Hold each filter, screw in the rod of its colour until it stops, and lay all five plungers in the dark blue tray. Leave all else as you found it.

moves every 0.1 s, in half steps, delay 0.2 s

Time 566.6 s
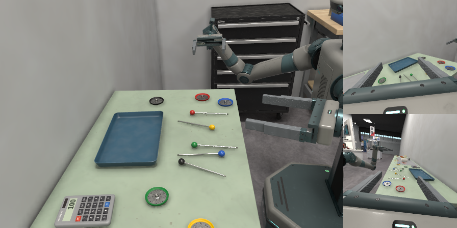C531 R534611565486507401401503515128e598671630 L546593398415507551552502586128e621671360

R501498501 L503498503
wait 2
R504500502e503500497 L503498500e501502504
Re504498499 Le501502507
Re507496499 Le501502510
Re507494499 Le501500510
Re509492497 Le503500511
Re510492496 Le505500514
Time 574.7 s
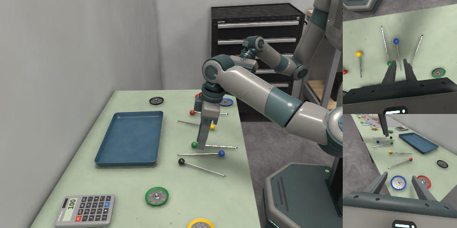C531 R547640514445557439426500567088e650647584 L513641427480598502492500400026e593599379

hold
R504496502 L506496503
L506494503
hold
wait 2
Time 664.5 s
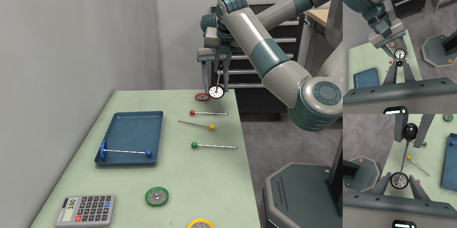C531 R535629493504592460400501492066e579596584 L536599479497587550594519473020e577581382

R503498503500492494500 L501496501497626572500
R503498503500492494500 L501496501497626572500
R503500503500492494500 L503496503495626573500
R504500502500492494500 L504496502495626573500
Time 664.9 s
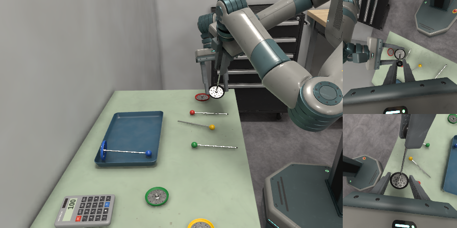C531 R535628493509592461401504486066e578595583 L536599479498587550538547420020e577581382

L504496502495626573500
L503496500497626572500
L503496500497622569500
L503496500499590551500
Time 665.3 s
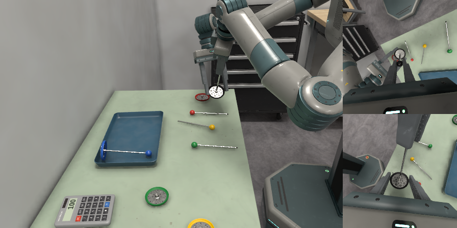C531 R535628493513592462402506482066e577593582 L536599479497587549455543422020e576581383

L503496500499550528500
hold
R503498503500498500500
hold
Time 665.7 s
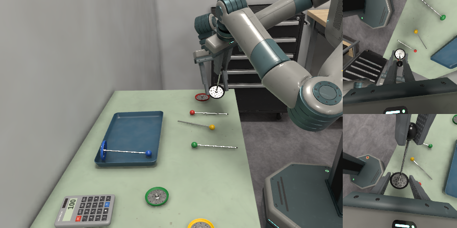C531 R535628493513591462402507482066e577593582 L536599479498587550415524453020e577581382

L503496503
R501500501500500500500
hold
hold
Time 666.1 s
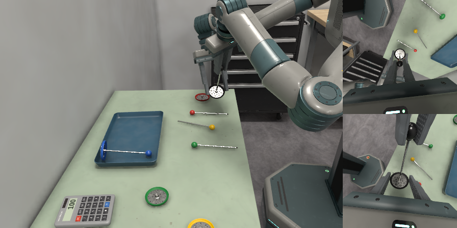C531 R535628493514591462402507482066e577593582 L536599479498587550415524454020e577581382

hold
hold
L504494502
hold
hold
L504494502501500501513
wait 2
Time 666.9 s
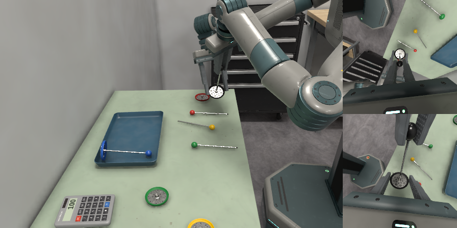C531 R535628493514591462402507482066e577593581 L536598479497587549415524454020e576581383

hold
L504500502500482489500
L504500502501444466500
L504498502503406445500
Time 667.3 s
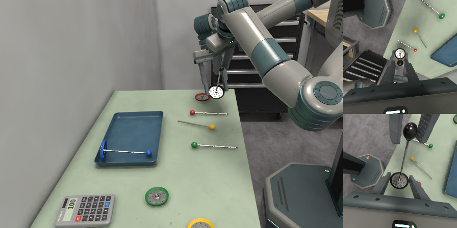C531 R535629493514591462402507482066e577593581 L536598479497587550414523454033e577581382

R503496503500502503500 L501498501505384432500
R503496503500506503500 L501498501505376429500e500506506
R501498501500508506500 L501498501503374428500
R503498500498510504500 L503498503503374428500
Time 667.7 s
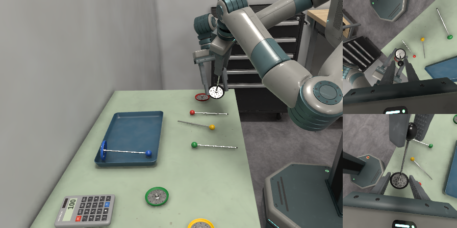C531 R535629493513592462402507482066e577593581 L536598479497587550450542424033e577581382

R503498500500510506500 L503498503503374428500
R501498501500510506500 L504498502505374427500
R501496501500510506500 L504496502505374427500
R501498501500510506500 L503496500505374427500
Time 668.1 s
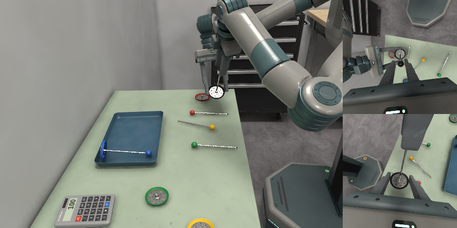C531 R535629493509592461401504487066e578594583 L536598479497587550531548418033e577581383

R501498501498510507500 L501498501503374428500
R501498501498510507500 L501498501503374428500
R501498501498510507500 L503498503503374428500
R501496501500510506500 L503498503503374428500
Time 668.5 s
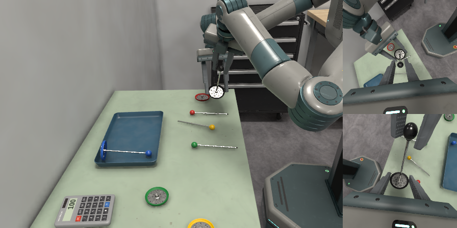C531 R535629493504592461400501493066e579595584 L536598479498587550592521467033e577581382

R501498501500508506500 L503498503503374428500
R501498501500510506500e507514499 L501498501503374428500
R501498501500510506500 L501498501505374429500
R501496501500510506500 L503498500505374429500
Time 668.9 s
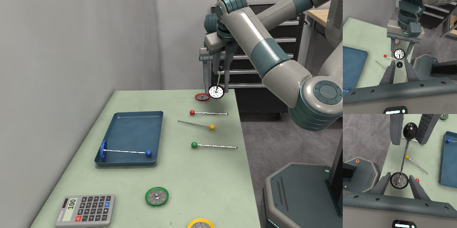C531 R535629493498592461400497499066e580597586 L536598479498587550590480539033e577581382

R501496501500510506500 L504496502503374428500
R501498501500510506500 L504496502503374428500
R501498501498510507500 L503498503503374428500
R500498503498510507500 L503498503503374428500
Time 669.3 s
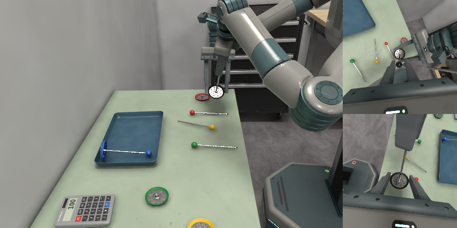C531 R534628493493592461400494505066e581599586 L536598479497586550527452584033e577580382

R503498503500510506500 L503498500505374427500
R501498501500508506500 L503498500505374427500
R501498501498508504500 L503498500503374428500e497506506
L503498503503374428500
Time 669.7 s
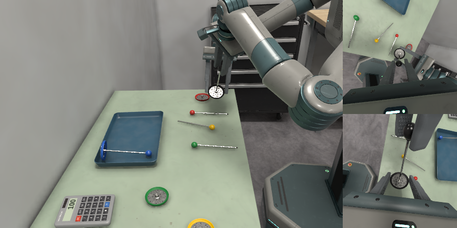C531 R534629493487591461401490511066e582600587 L536598479497587550446457572033e577580382

L503498503503374428500
L503498503504392438500
L503498503502432459500
L504498502
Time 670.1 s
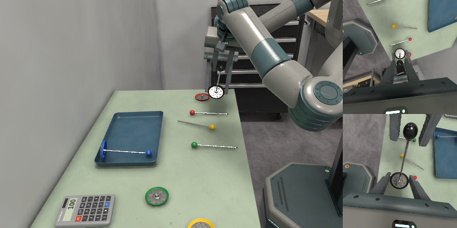C531 R534629493484591461402489514066e583601587 L536598479497587550401490511033e577581382

hold
hold
hold
hold
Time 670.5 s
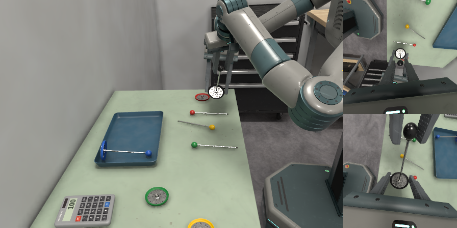C531 R534629493484591461402489514066e583601587 L536598479498587550402508481033e577581382

L501498501499500501467
hold
hold
hold
L504498502500504503500
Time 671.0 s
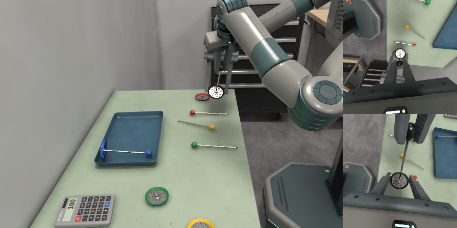C531 R534629493484591461402489514066e583601587 L536598479497587550402508482020e576581382

L504498502498536521500
R504496502501498499500 L504498502497576544500
R504496502500496497500 L501498501497608564500
R504496502502492496500 L501498501497622569500
R503496500500490494500 L501498501497624572500
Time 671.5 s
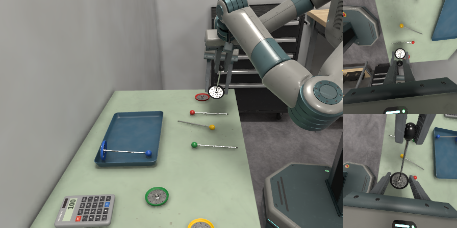C531 R534629493484591461402489514066e583601587 L536598479497587550400493507020e577581382

R503496500500490494500 L503496503497626575500
R504498502499490496500 L503498503497626575500
R504498502500490497500 L501498504498626574500
R504498502502490496500 L501498504497626572500
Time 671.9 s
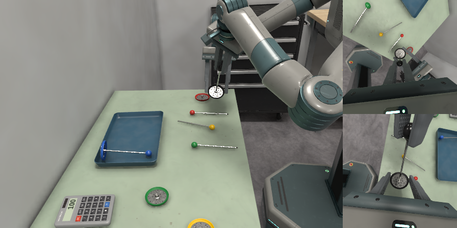C531 R534629493490592461401492509066e582600586 L536598479497587549440459569020e577580382

R504498502502490496500 L501496504497626572500
R506498500500490497500 L503496503497626572500
R506498500500490497500 L503496503498626571500
R506498500500490497500 L503496503498626571500
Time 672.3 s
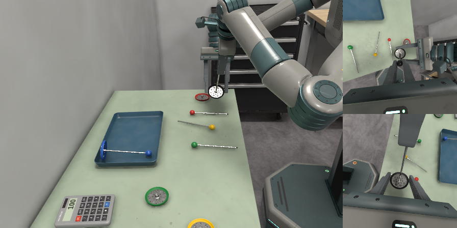C531 R534629493495592461400496504066e581598586 L536598479497587549521453586020e576580382

R504498499500488497500 L503496503498628571500
R503498500500488497500 L503498503500628572500
R503500500500490497500 L503498503498628571500
R504498502500490497500 L503498503497626572500
